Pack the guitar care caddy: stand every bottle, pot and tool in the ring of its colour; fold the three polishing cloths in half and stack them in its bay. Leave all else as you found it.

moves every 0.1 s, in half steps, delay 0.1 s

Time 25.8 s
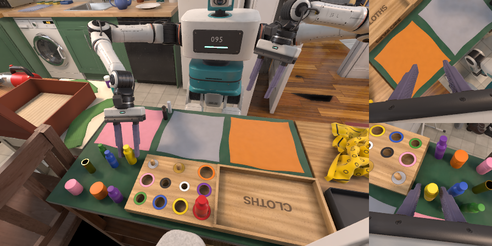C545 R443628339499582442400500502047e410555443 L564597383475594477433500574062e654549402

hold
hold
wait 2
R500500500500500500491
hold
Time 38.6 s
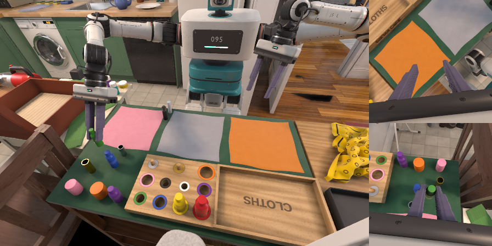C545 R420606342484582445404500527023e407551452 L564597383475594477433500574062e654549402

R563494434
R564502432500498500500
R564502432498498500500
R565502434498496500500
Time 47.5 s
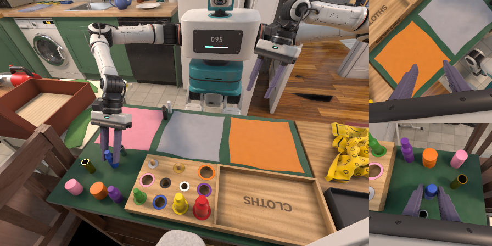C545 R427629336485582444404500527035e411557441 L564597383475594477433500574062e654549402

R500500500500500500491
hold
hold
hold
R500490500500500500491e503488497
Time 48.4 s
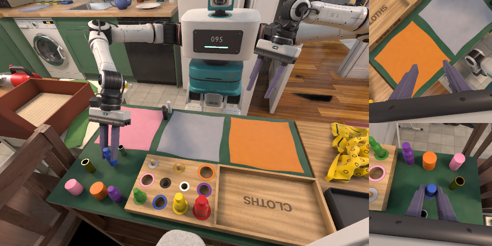C545 R426624336485582444404500526027e411554442 L564597383475594477433500574062e654549402

R533428484
R557452472
R578480464500498502500e541476447
R585494460500496500500e546482442
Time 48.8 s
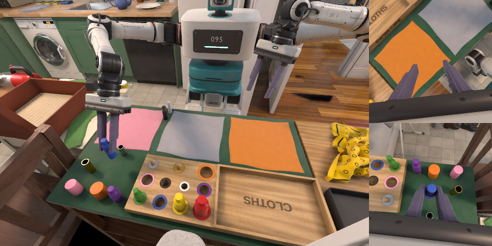C545 R434610332485582445404500526027e414549438 L564597383475594477433500574062e654549402

R587496459500496500500e549490444
R585498458500496500500e553494445
R584498454498496500500e557496446
R575498444498496499500e561502445
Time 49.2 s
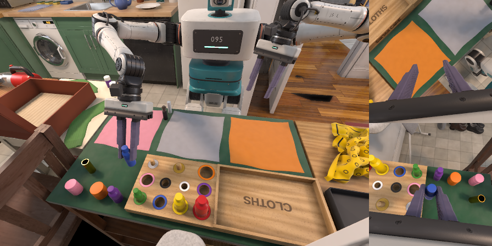C545 R452609323486582445403499524027e426546425 L564598383475594477433500574062e654549402

R565502434500494500500
R556504423500494500500
R550508423498494500500
R539518436
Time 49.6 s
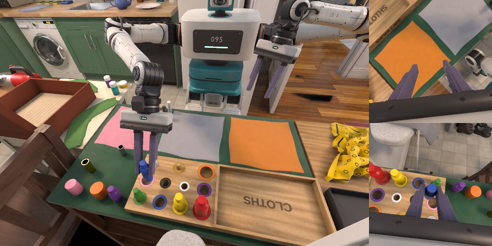C545 R467609308488583445402499520027e441548412 L564597383475594477433500574062e654549402

R526532453
R512538473498498500500
R502538489
R498528499
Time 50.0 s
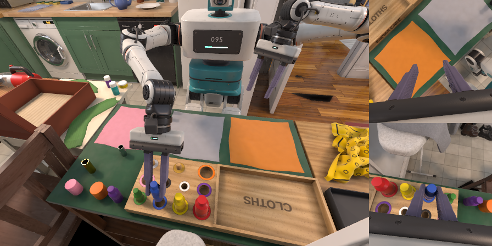C545 R474615298489582444402499518027e453555405 L564597383475594477433500574062e654549402

R498518500
hold
hold
hold
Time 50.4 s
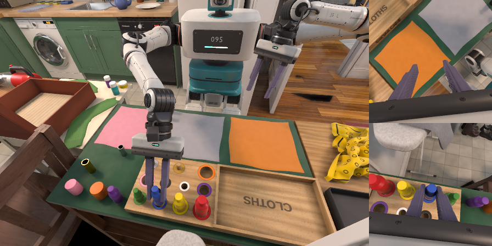C545 R473620298489582444402499518027e453557405 L564597383475594477433500574062e654549402

hold
R500500500
R500502500
R500504500
R500504500
R502504500500500498500
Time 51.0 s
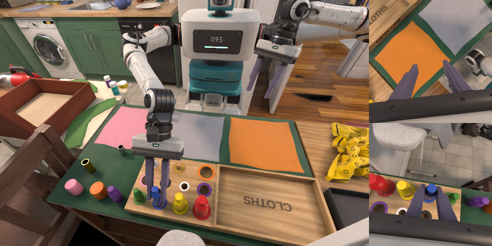C545 R473620298489582444402499518027e452557405 L564597383475594477433500574062e654549402

R502508500
R500510500
R498510500
R500510500
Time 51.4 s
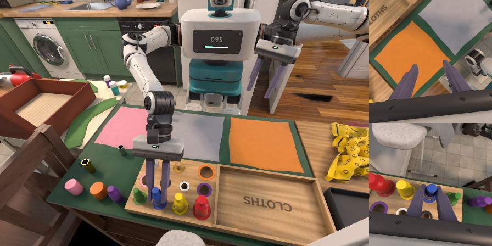C545 R474622297490582444402500518027e452558405 L564597383475594477433500574062e654549402

R500512500
R500512500
R500510500
R500508500
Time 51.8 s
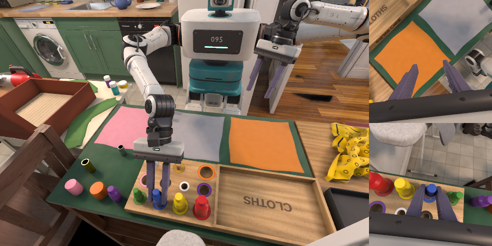C545 R473625297490582444402500518027e452559405 L564597383475594477433500574062e654549402

R500508500
R500510500
R500510500
R500510500
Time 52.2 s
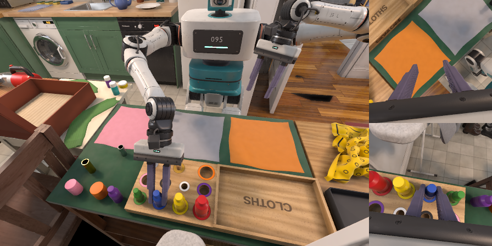C545 R473626297490582444402500518027e452560404 L564597383475594477433500574062e654549402

hold
hold
R500502500500500500500
hold
hold
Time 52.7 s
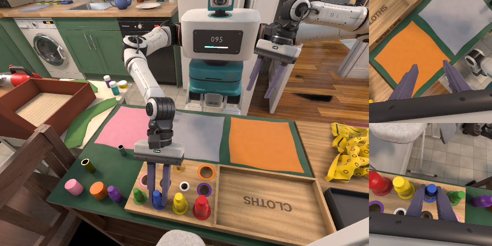C545 R473626297490582443402500518027e452561404 L564597383475594477433500574062e654549402

hold
R500500500
hold
hold
hold
R500500500500500500514
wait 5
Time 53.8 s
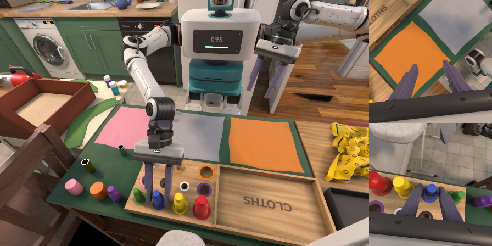C545 R473626297490582443402500518041e452561404 L564597383475594477433500574062e654549402

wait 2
R501496504
R503488512
R503466520
R502444526
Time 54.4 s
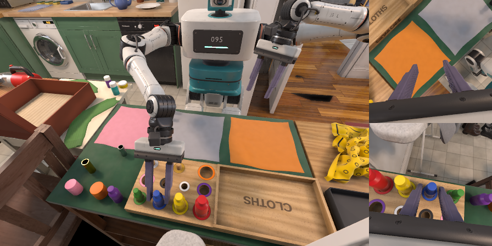C545 R474625299490582443402500518041e451559405 L564597383475594477433500574062e654549402

R492432535
R476432538502502500500
R446456531
R421482522502504500500
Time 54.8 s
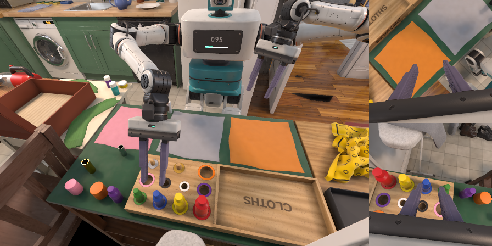C545 R470610306489581443402500519041e444551410 L564597383475594477433500574062e654549402

R408498519
R408502517502504500503
R409510513
R415522505500504500500
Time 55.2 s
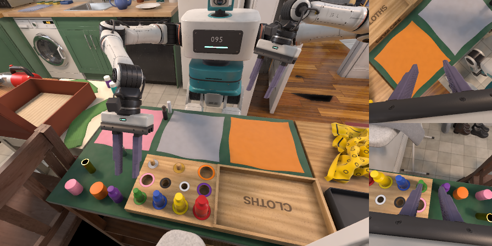C545 R451610311488582444402500521041e432550418 L564597383475594477433500574062e654549402

R440546491
R470564478500502500500
R488566474e518528479
R493556477
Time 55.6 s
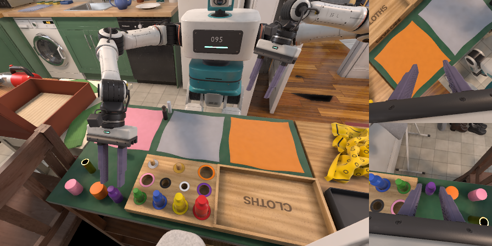C545 R439621308487582445403501523044e429556419 L564597383475594477433500574062e654549402

R496544482
R497536486
R498522490
R499512496
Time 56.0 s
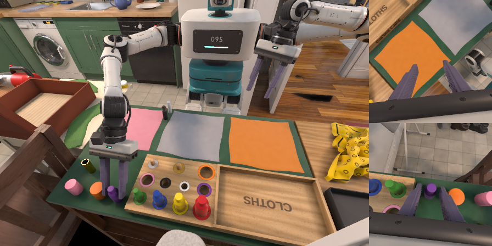C545 R438630305487582445403500523044e432562415 L564597383475594477433500574062e654549402

R500506498
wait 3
R500500500500500500491
hold
hold
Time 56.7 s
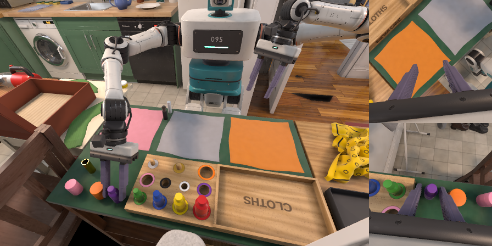C545 R438631304487582444403500523044e433563414 L564597383475594477433500574062e654549402

hold
R500500500500500500491
hold
R500500500500500500491
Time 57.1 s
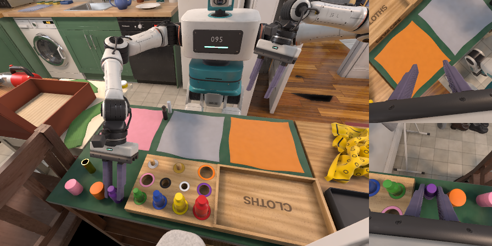C545 R438631304487582444403500523029e433563414 L564597383475594477433500574062e654549402

hold
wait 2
R500490500
R500478500
R500458500
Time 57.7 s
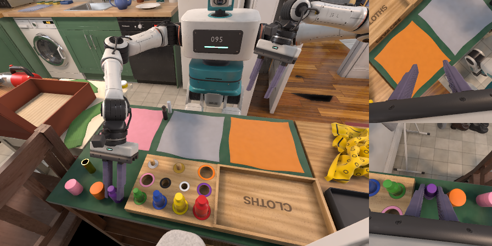C545 R438630304487582444403500523029e433562414 L564597383475594477433500574062e654549402

R500440502
R507426504
R517424510500498500500
R539446526500496500500
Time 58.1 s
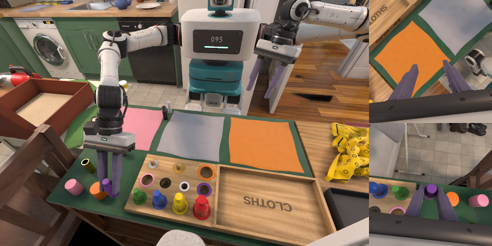C545 R439618305487582444403501523029e433557416 L564597383475594477433500574062e654549402

R559472542500494500500
R569490550500494500500
R573498549502492500500
R577502540502492500500
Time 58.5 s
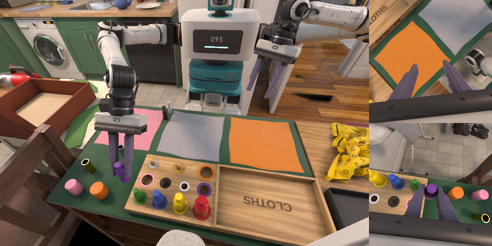C545 R450610312489582443402500519029e429551420 L564597383475594477433500574062e654549402

R582504526502494500500e519482492
R585504505502494500500
R585504486
R585506476500496500500
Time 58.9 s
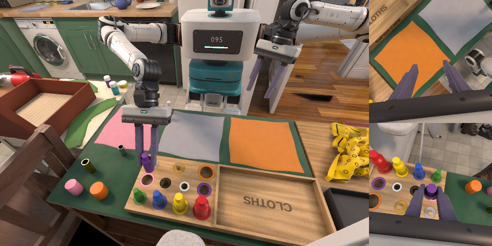C545 R468610318492582443401500514029e433547418 L564597383475594477433500574062e654549402

R586504474498494500500
R584504474
R584504474500496500500
R584504474500496500500
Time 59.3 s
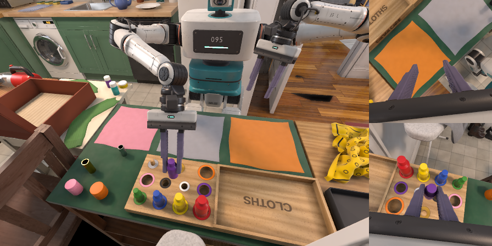C545 R487612312493582443401500511029e446548410 L564597383475594477433500574062e654549402

R583506477498496499500
R569516480498496499500
R550526484498496500500
R527534492
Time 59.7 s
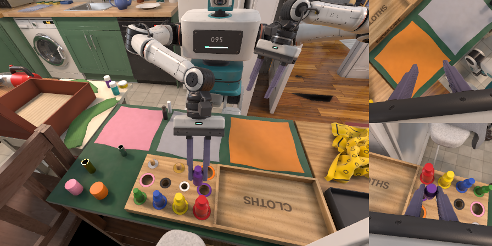C545 R504614307495582443400500509029e460552404 L564597383475594477433500574062e654549402

R510534498
R502526500
R500516500
R500508500
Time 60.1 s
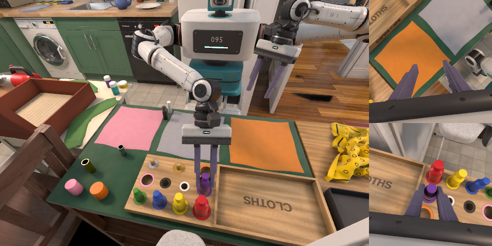C545 R508621306495582443400500508029e464555402 L564597383475594477433500574062e654549402

hold
hold
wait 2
R500502502
R499504502e502494500
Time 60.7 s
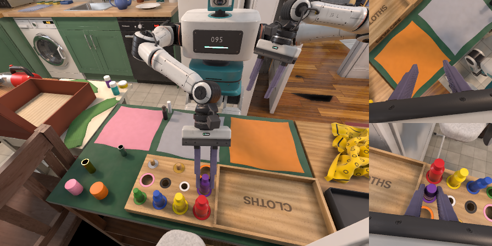C545 R508622306496582443400500507029e464556402 L564597383475594477433500574062e654549402

R498504500
R500504500
R502508500
R500510500
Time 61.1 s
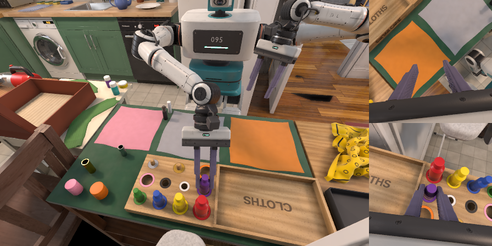C545 R508623306496582443400500507029e464555402 L564597383475594477433500574062e654549402

R500510500
R500510500
R500510500
R500508500
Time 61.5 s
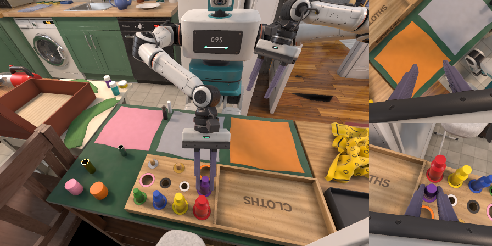C545 R508625306496582443400500507029e464556402 L564597383475594477433500574062e654549402

R500508500
R500510500
R500510500
R500508500
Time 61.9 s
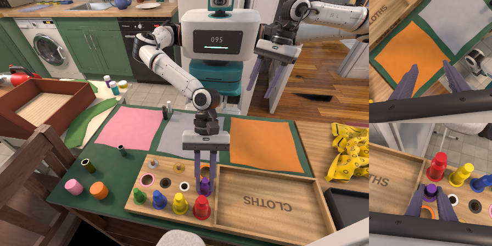C545 R508627306496582443400500508029e464558402 L564597383475594477433500574062e654549402

R500508500
R500508500
hold
hold
R498504500502500500513
